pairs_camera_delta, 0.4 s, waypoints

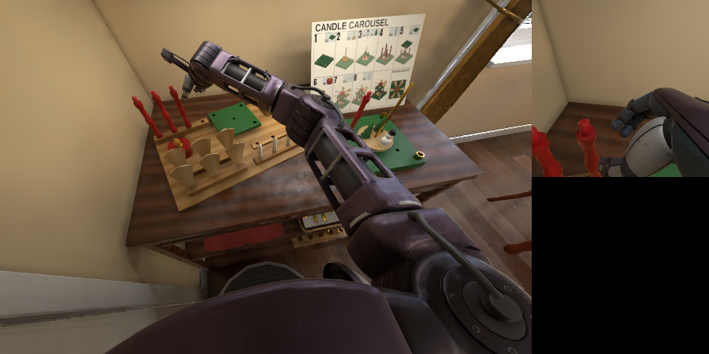R -248 -260 557, -64 43 64, -2 -84 55, 32, tips 12 17 105, 20 61 106, 5 61 105, -8 34 55, -18 33 50. Base. Camera 484, 0 -54 -84

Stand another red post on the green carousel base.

position x=-9 y=+1 z=+2 rotation rx=+0.2 ry=+0.0 rz=+0.4 grip=+1 thumb thumb_x=+0 thumb_y=+0 thumb_z=+0 index index_x=+0 index_y=+0 index_z=+0 little little_x=+0 little_y=+0 little_z=+0 | base forward=+0 left=+0 turn_left=+0.0
